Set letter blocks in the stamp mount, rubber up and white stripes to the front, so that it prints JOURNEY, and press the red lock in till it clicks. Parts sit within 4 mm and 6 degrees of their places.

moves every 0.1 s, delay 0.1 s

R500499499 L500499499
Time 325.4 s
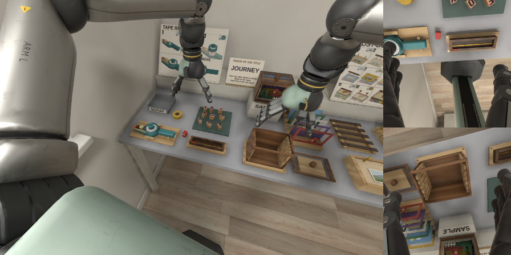C548 R574589330500600500409500541126t500425645i523574647m500574647r477574647e606509264 L500588373500600500591500459126t500576645i523426647m500426647r477426647e438510332

B504497500
B513489500
B526479500
B536471500
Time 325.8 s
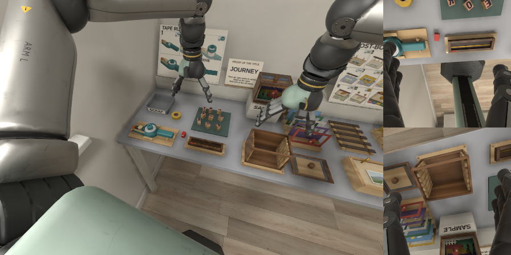C548 R575588331500600500409500541126t500425645i523574647m500574647r477574647e608510266 L501587373501600500591499459126t500576645i523426647m500426647r477426647e441510333

B541466499
B540467499
B534473500
B524480500
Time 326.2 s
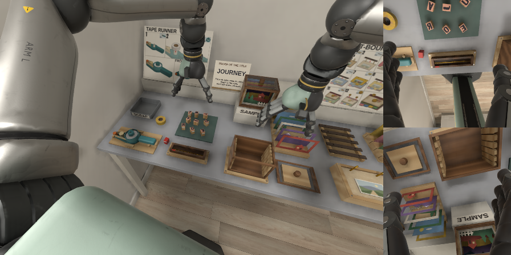C549 R573590330499600499409499541126t500425645i523574647m500574647r477574647e603509263 L500588372500600500591500459126t500576645i523426647m500426647r477426647e436510331

B511491500
hold
hold
L498500499
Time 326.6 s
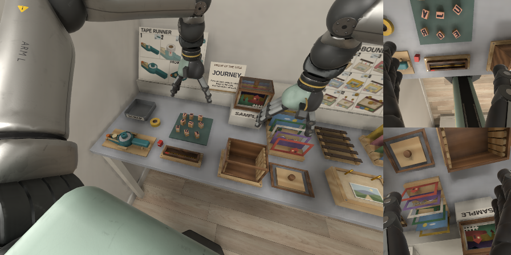C548 R574588330500600500409500541126t500425645i523574647m500574647r477574647e606509264 L500587372501600500591500459126t500576645i523426647m500426647r477426647e438510332

hold
hold
hold
hold
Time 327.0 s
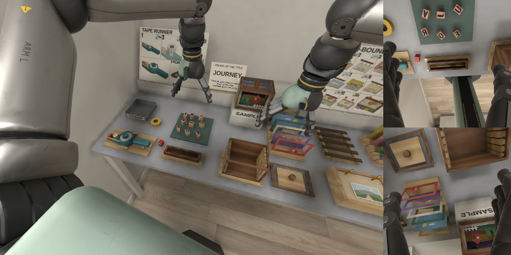C548 R574589330500600499409500541126t500425645i523574647m500574647r477574647e605509264 L500588373500600500591500459126t500576645i523426647m500426647r477426647e438510332

hold
hold
hold
Li500497499r500497499
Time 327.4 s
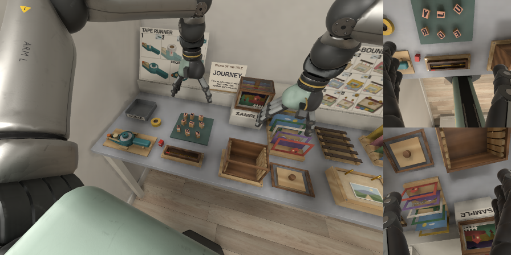C548 R574589330500600500409500541126t500425645i523574647m500574647r477574647e606509264 L500588373501600500591500459126t500576645i523426647m500426647r477426647e438510332

Li500488494r500488494
Li500482490r500482490
Li500481489r500481489
Li500486491r500486491
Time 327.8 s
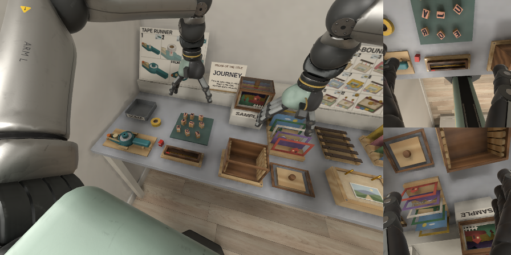C548 R574589330500600500409500541126t500425645i523574647m500574647r477574647e606509264 L500588372500600500591500459126t500576645i523410638m500426647r477410638e438510332

Li500490492r500490492
Li500492493r500492493
Li500494495r500494495
Lt500499500m500501500
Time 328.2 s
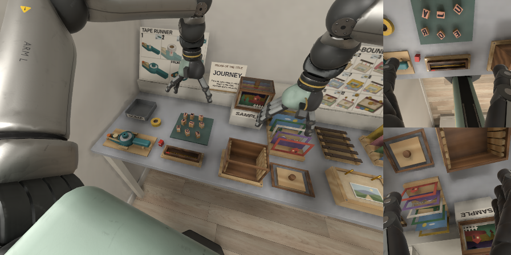C548 R574589330500600500409500541126t500425645i523574647m500574647r477574647e606509264 L500588373500600500591500459126t500576645i523399630m500426647r477399630e438510332

L500500499500497500500t500495500m500505500
L500501499500494500500t500492500m500508500e504499500
L500503500500488500500t500490500m500510500e505495498
L499504501500481500500t500489500m500510500e506492496
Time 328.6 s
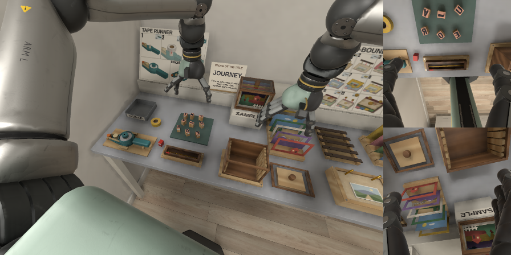C548 R574589330500600500409500541126t500425645i523574647m500574647r477574647e606509264 L500589373500600500595500468116t500568645i523397629m500434647r477397629e439509331

L499506502500475500500t500491500m500510500e506492496
L499509503501472500500t500493500m500511500e505499500
L499511503501471500500t500494500m500511500e503505503
L499514503500469500500t500494500m500511500e503506503
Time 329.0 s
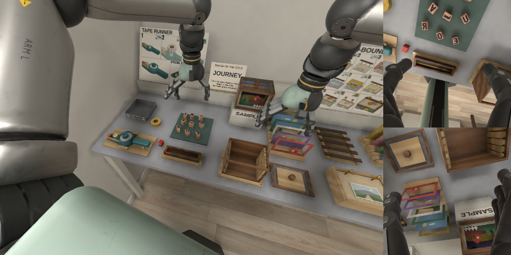C548 R574589330500600500409500541126t500425645i523574647m500574647r477574647e606509264 L500593375500600500600500508094t500559646i523397629m500447647r477397629e440508331

L499515503500470499500t500493499m500511500e503508505
L499516502500470499500t500493499m500511500
L499517503501470500500t500492499m500512500
L499516503501470500500t500492500m500512500
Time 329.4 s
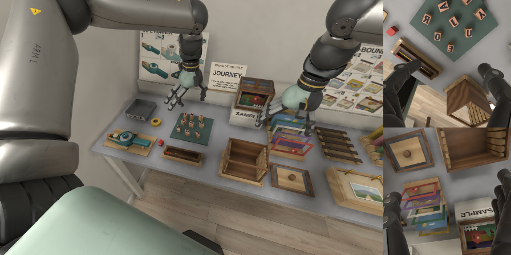C548 R574589330500600500409500541126t500425645i523574647m500574647r477574647e606509264 L500600377501600501586499551074t500552645i523397629m500460647r477397629e439512333

L499516503500470500500t500491500m500512500
L499516503500470500500t500491500m500512500
L499516503501470500500t500491500m500505500
L499516503501470500500t500491500m500506500
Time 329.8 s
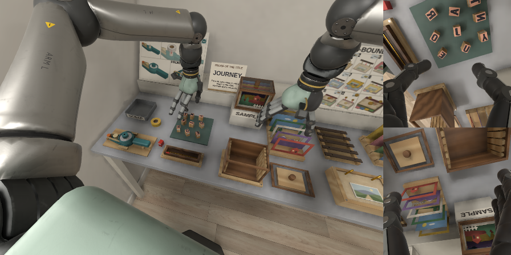C548 R574589330500600500409500541126t500425645i523574647m500574647r477574647e606509264 L499607378501600501554499584052t500542645i523397629m500473647r477397629e439519336

L499516503501470500500t500490500
L500517503500469500500t500489500
L499516503500469500500t500488500e505514505
L499516502501470500500t500496499i500501501m500507498r500501501e504512504
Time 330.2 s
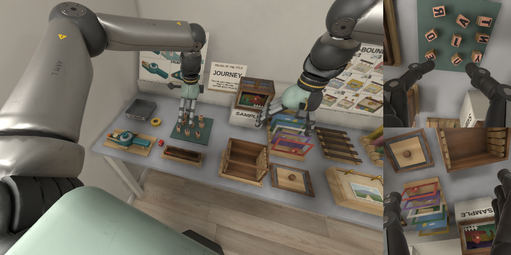C548 R574589330500600500409500541126t500425645i523574647m500574647r477574647e606509264 L499615380500600501511499599038t500531645i523397629m500476647r477397629e440525338

L500516503501471500500t500499500i500500501m500501500r500500501e505510503
L500516503501470500500t500498500e508508503
L499516503501469500500t500497499m500502499e508508503
L499516503501470500500t500490497i500504504m500513495r500504504
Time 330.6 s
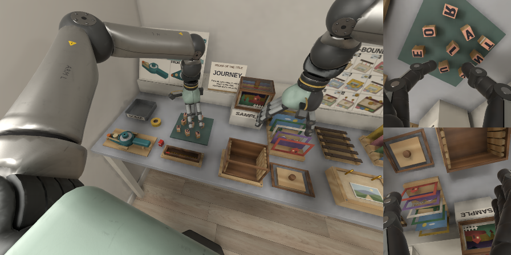C548 R574589330500600500409500541126t500425645i523574647m500574647r477574647e606509264 L499622382499600502466498594033t500528645i523397629m500478646r477397629e441528339

L498516503500470500500t500498500i500500499m500498500r500500499
L499514503500470500500t500499501i500499499r500499499
L499512503501470500500i500498498
L499511503501470500500m500496501
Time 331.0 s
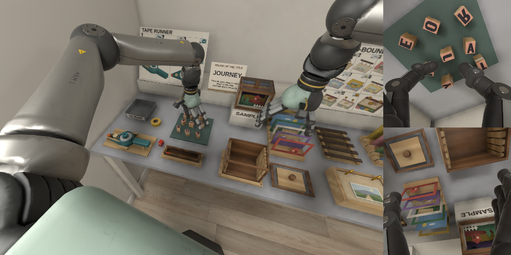C548 R574589330500600500409500541126t500425645i523574647m500574647r477574647e606509264 L498629384498600501428498570030t500525645i523398629m500478646r477397629e442535341

L499508502501473500500e507509502
L499506502500476500500e510502501
L500504501500482500500e508499500
L501502500501489500500
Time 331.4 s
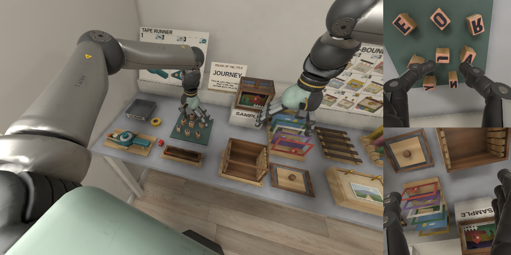C548 R574589330500600500409500541126t500425645i523574647m500574647r477574647e606509264 L498633386498600501408498540031t500526645i523397629m500477646r477397629e444536341

L500500499500495500500
L500499499500498500500
hold
hold
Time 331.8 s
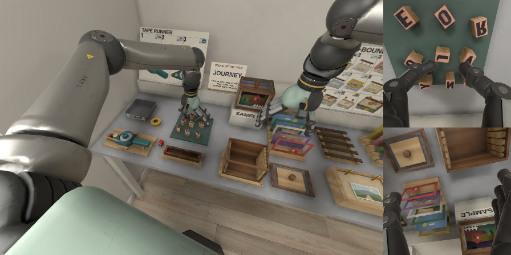C548 R574589330500600500409500541126t500425645i523574647m500574647r477574647e606509264 L498633386498600501406497535031t500526645i523397629m500477646r477397629e445537341

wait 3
L499498498
hold
L500498498
hold
hold
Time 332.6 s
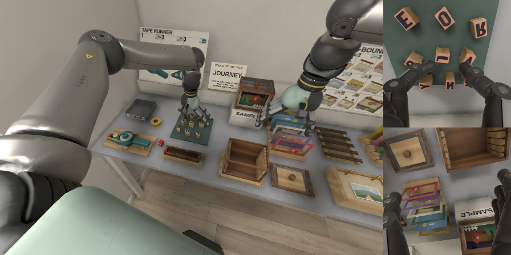C548 R574589330500600500409500541126t500425645i523574647m500574647r477574647e606509264 L498632385498600501406497535031t500526645i523397629m500477646r477397629e444536341

L502502500500503500500
L504505500500505500500
L505509500500505500500
L505512500500505500500
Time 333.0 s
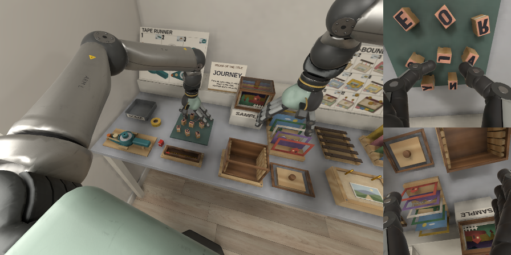C548 R574589330500600500409500541126t500425645i523574647m500574647r477574647e606509264 L499635386498600501409497540031t500526645i523397629m500477646r477397629e446538342

L503514500
L501514499
L500511498
L499507499t500498500m500501500
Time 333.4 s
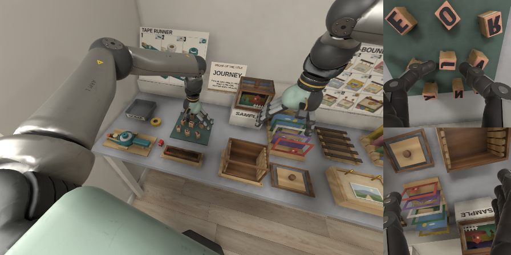C548 R574589330500600500409500541126t500425645i523574647m500574647r477574647e606509264 L500641386498600501410497543031t500526645i523397629m500477646r477397629e448541342

L499503499t500495500m500505500
Lt500495500
L500500499t500495500
Lt500495500m500505500
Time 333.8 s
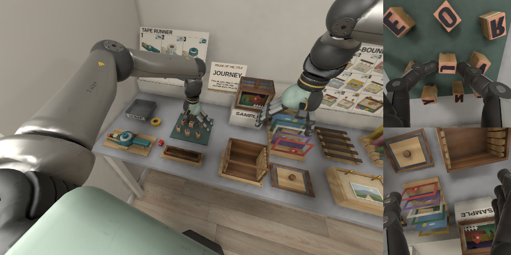C548 R574589330500600500409500541126t500425645i523574647m500574647r477574647e606509264 L500642386498600501410497543023t500521645i523397629m500481646r477397629e448542342

Lt500495498i500501501m500507498r500501501
L500498498t500488496i500505504m500518493r500505505
L500492498t500481492i500506505m500528486r500506505
L500485498t500481491i500506505m500529485r500506505
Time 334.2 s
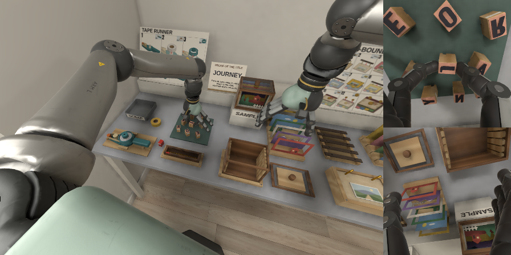C548 R574589330500600500409500541126t500425645i523574647m500574647r477574647e606509264 L500641386498600501410497543018t500519645i523401632m500483646r477401632e448541342

L500476496500502500500t500480491i500506505m500530485r500506505
L501471492500506500500i500506505r500506505
L502471480500515500500i500507505r500507505
L503475466500526500500i500507504e487477495
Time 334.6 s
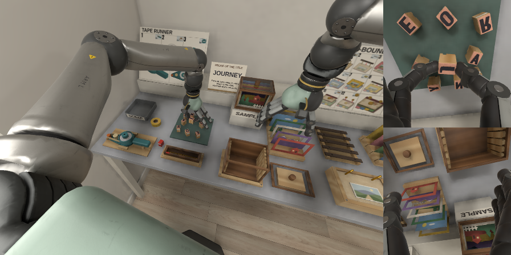C548 R574589330500600500409500541126t500425645i523574647m500574647r477574647e606509264 L501630382498600501415498553017t500518644i523408638m500483646r477407637e444535341

L504484452500537500500i500506504
L505492441499546500500i500507504r500504503
L505497437499549500500i500507504r500505503
L506498436499550500500i500504502r500504502
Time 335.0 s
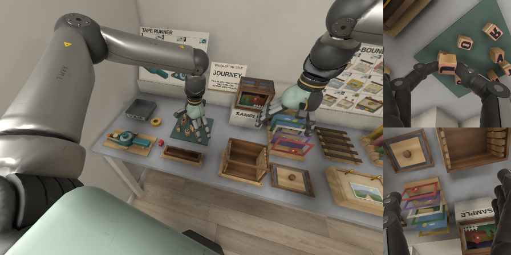C548 R574589330500600500409500541126t500425645i523574647m500574647r477574647e606509264 L503626359499600503463497593017t500518644i523416643m500483646r477412641e437527339

L505499440499546500500i500503501r500501500e500490497
L504499450499538500500i500503501r500501501e505490497
L503499464499528500500i500503501r500504502
L502499478499517500500i500503501r500503502
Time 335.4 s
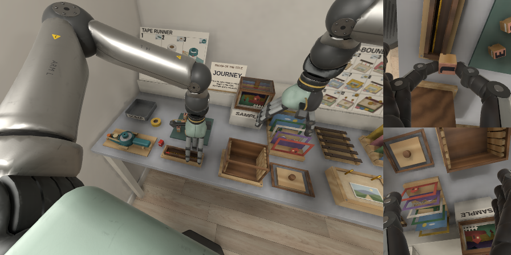C548 R574589330500600500409500541126t500425645i523574647m500574647r477574647e605509265 L504626338500600503521497598017t500518644i523420644m500483646r477415642e437523338

L501499490499508500500r500499499
Lr500500499
hold
Lr500502501
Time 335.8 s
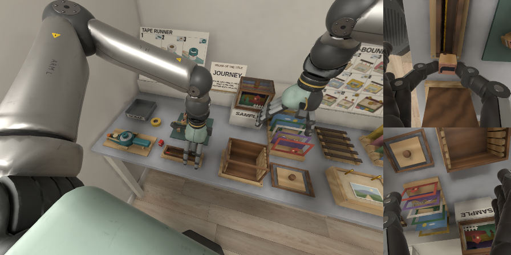C548 R574589330500600500409500541126t500425645i523574647m500574647r477574647e606509264 L504626335500600502528498596017t500518644i523422645m500484646r477417643e437523337

L500501499r500505502
L499507499498499500500
L498514500497498500500
L498515500497499500500
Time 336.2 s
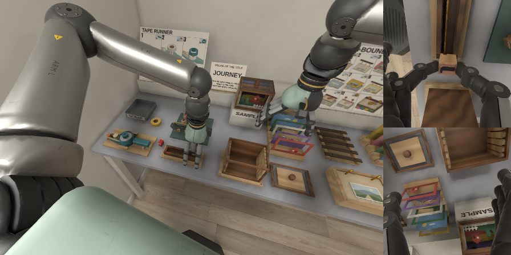C548 R574589330500600500409500541126t500425645i523574647m500574647r477574647e606509265 L504629336500600499526501597017t500518644i523422645m500484646r477422645e437525338

L499513500499500500500
L500512499
L500511498
L500509498
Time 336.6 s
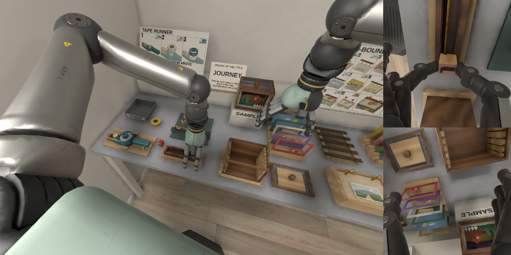C548 R574589330500600500409500541126t500425645i523574647m500574647r477574647e606509264 L504635336500600498526502597016t500518644i523422645m500484646r477422645e438529339

L501507499t500481492m500528486
L501507499
L502507499
L502505499
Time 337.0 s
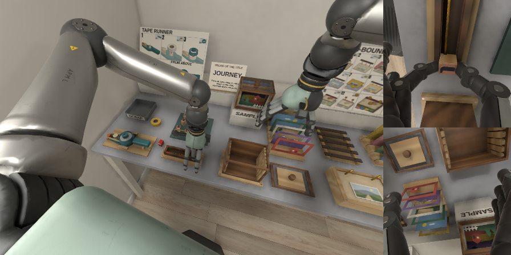C548 R574589330500600500409500541126t500425645i523574647m500574647r477574647e606509264 L505639336500600498526502597016t500518644i523422645m500484646r477422645e439531340

L501503499
L501502499
L500500499
hold
L500500499
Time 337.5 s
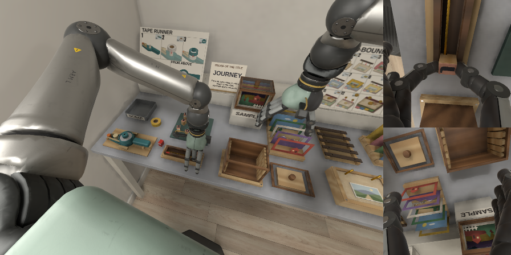C548 R574589330500600500409500541126t500425645i523574647m500574647r477574647e606509264 L505640336500600499526501597016t500518644i523422645m500484646r477422645e440532340

Lt500486495m500522491
Lt500495499m500508498
L500501499t500501500m500500501
Lm500500499
Lt500501500m500500499
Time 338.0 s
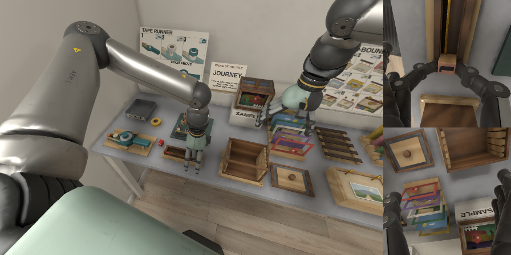C548 R574589330500600500409500541126t500425645i523574647m500574647r477574647e606509265 L505640336500600499526501597020t500519644i523422645m500482647r477422645e440532340

Lt500501500
Lt500504500m500499499
L500500499t500509501i500492496m500495500r500492496
L500497499t500511501i500486493m500493500r500486492
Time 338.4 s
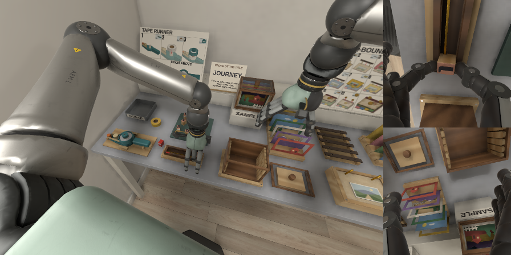C548 R574589330500600500409500541126t500425645i523574647m500574647r477574647e606509265 L505640336500600499526501597022t500520644i523422645m500480646r477422645e440532340

L500492499i500486492r500486492
L499486501500499500500t500504500i500487491m500497500r500487492
L497483509500495500500t500501500i500488491r500490493
L493482521500489501500t500499500r500492494e493490497
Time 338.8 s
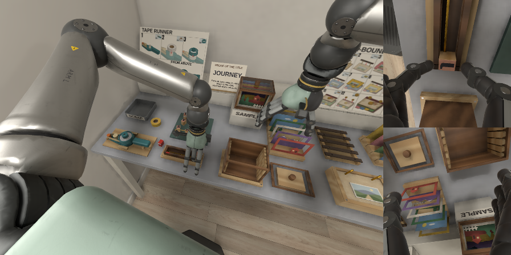C548 R574589330500600500409500541126t500425645i523574647m500574647r477574647e605509264 L505636336500600498525501597037t500529645i523406636m500474646r477406636e438530339

L488488540500480501500r500493495e490496498
L484496555499472501500i500497497m500501500r500495496e490504500
L481501562499469500500e494508501
L482503558500471500500t500494499i500501501m500509498r500501501
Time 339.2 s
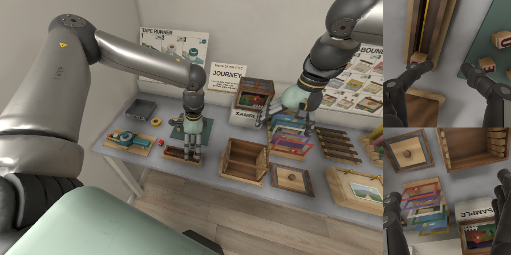C548 R574589330500600500409500541126t500425645i523574647m500574647r477574647e606510265 L500632352500600498498502600037t500528645i523399630m500474646r477398630e434529339

L487505541501479501500t500499500i500499499m500500501r500499500
L492505524501487501500t500498500i500499500m500502500
L497503510501494500500t500491498i500503503m500512497r500502502
Lt500500501i500499500m500500501r500500499
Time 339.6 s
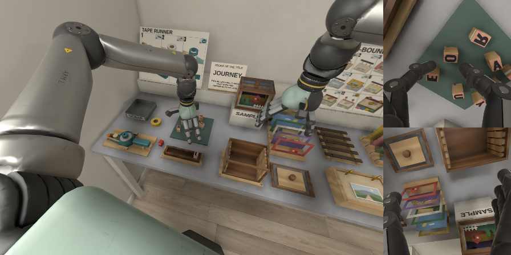C548 R574589330500600500409500541126t500425645i523574647m500574647r477574647e606509264 L494634372500600497464503593031t500525644i523398629m500477646r477398630e434533340

Lm500497501r500499499
Lm500493502
Lt500502500
L501505499i500498498r500497497
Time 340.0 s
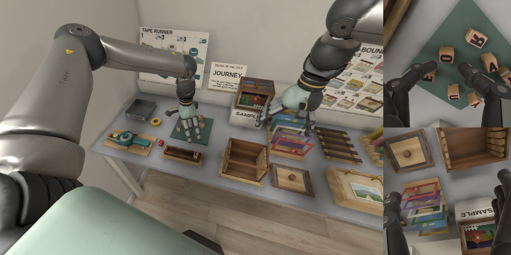C548 R574589330500600500409500541126t500425645i523574647m500574647r477574647e606509264 L494635372501600497464503593030t500525645i523399631m500477647r477400631e434533340

L501511498
L501514498
L501513498r500497497
L500510499
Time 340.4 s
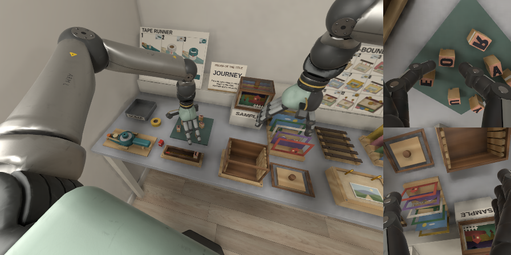C548 R574589330500600500409500541126t500425645i523574647m500574647r477574647e606509264 L495639372501600497464503593031t500525645i523399631m500477647r477400631e435536340

L499506499t500499500i500498498m500502500r500498498
L500503499t500496500m500505500
L500501499
Lt500496500i500498498m500505500
